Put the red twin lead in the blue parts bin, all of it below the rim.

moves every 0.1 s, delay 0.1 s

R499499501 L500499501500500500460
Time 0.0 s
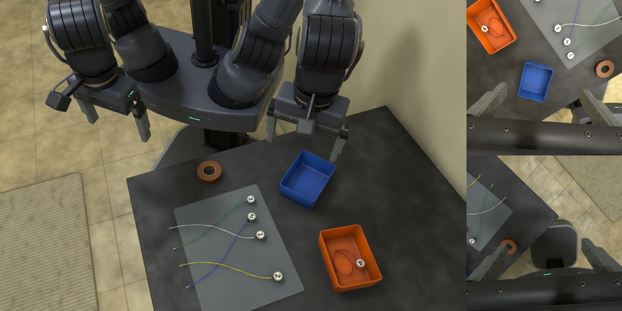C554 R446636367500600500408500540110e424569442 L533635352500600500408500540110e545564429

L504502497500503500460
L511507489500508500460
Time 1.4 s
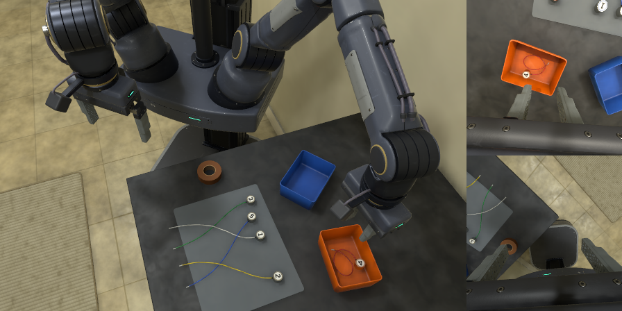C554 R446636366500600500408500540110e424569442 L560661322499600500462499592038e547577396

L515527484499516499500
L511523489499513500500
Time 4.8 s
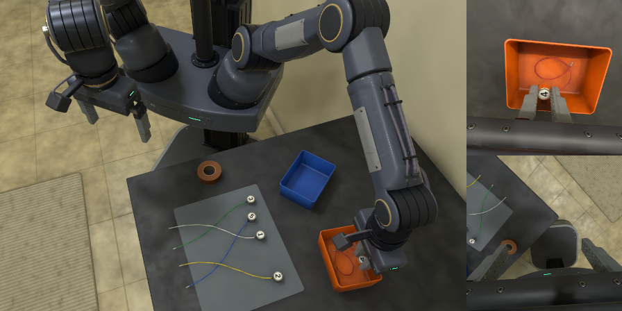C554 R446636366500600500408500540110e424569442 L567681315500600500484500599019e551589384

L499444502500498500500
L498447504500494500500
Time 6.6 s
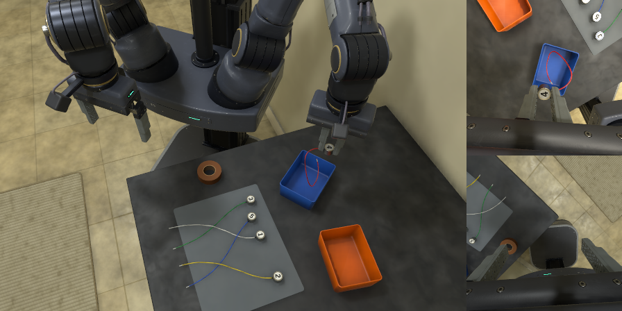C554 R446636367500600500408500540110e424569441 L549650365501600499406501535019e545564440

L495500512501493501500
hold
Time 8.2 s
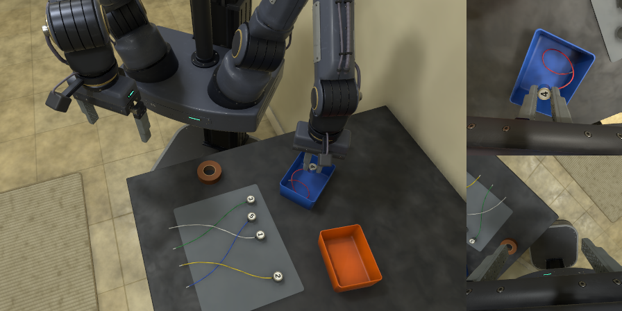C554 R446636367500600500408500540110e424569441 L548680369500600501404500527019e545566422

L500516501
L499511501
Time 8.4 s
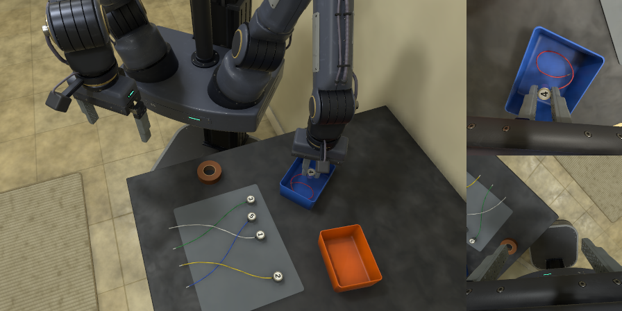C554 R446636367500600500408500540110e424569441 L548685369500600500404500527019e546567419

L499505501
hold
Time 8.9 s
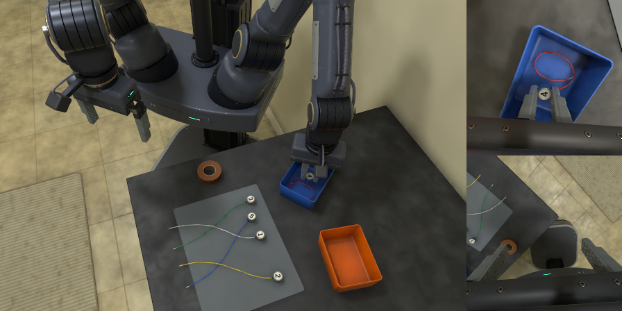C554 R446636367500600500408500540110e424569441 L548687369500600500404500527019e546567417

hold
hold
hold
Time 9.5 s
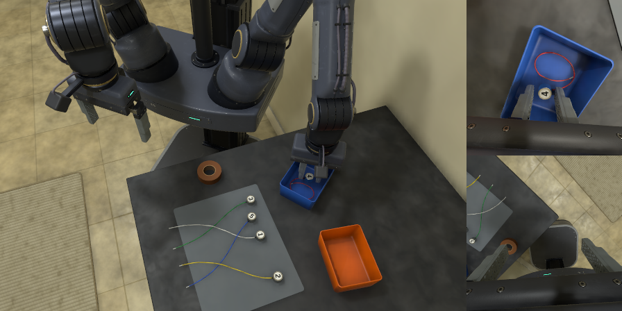C554 R446636367500600500408500540110e424569441 L548687369500600500404500527031e546567417

L499479501
L500465502
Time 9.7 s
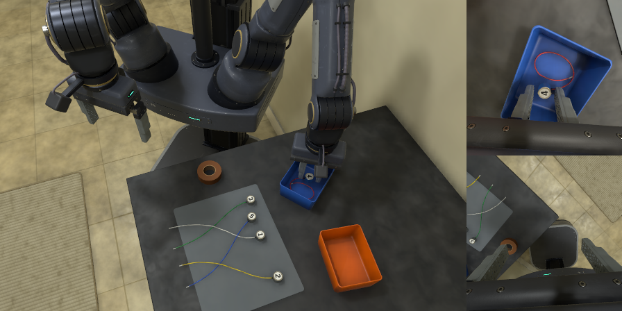C554 R446636366500600500408500540110e424569441 L548684369500600500404500527031e546566421

L500454501
L499449501
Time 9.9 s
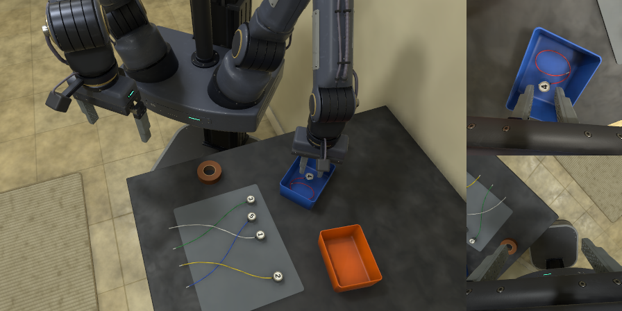C554 R446636367500600500408500540110e424569441 L548676369500600500404500527031e545564429

L499450501
L500459501
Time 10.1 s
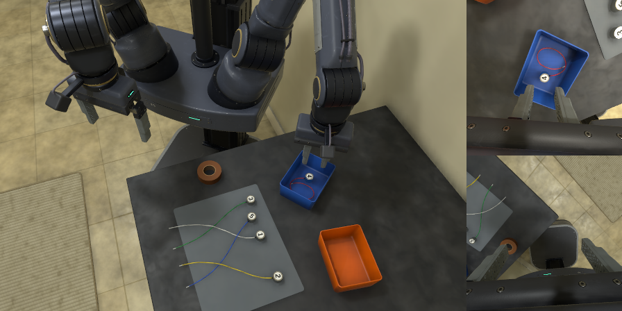C554 R446636367500600500408500540110e424569441 L548666369500600500404500527031e545564436

L500472501
L499486501
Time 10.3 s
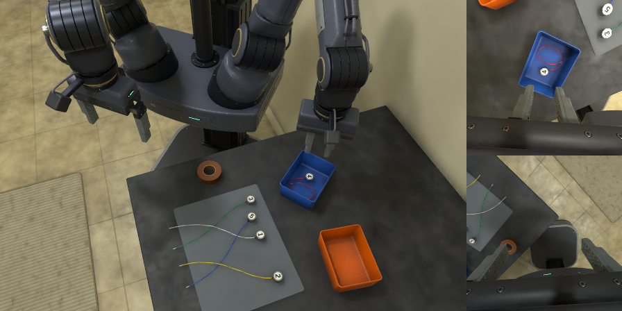C554 R446636367500600500408500540110e424569441 L548658369500600500404500527031e545564439

hold
hold
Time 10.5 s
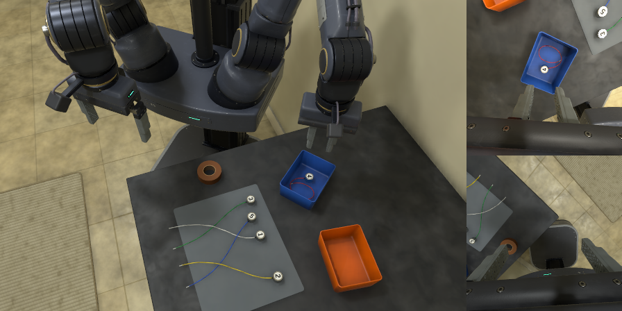C554 R446636366500600500408500540110e424569441 L548656369500600500404500527031e545564439

L500499501
hold
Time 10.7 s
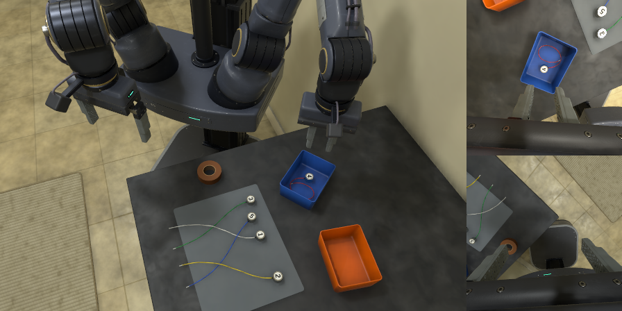C554 R446636366500600500408500540110e424569441 L548656369500600500404500527031e545564439

hold
hold
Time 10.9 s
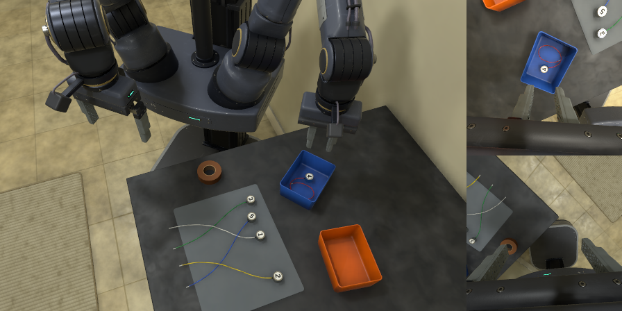C554 R446636367500600500408500540110e424569441 L548656369500600500404500527031e545564439

hold
hold
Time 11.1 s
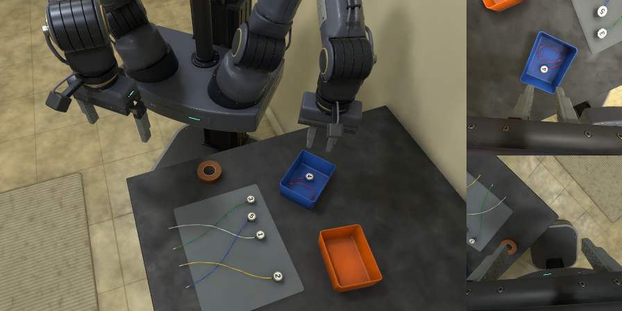C554 R446636367500600500408500540110e424569441 L548656369500600500404500527031e545564439

hold
hold
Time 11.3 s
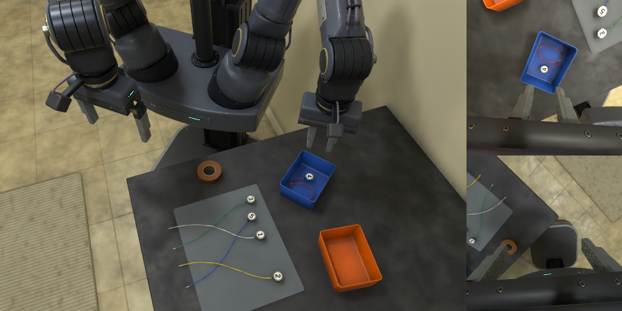C554 R446636367500600500408500540110e424569441 L548656369500600500404500527031e545564439

done
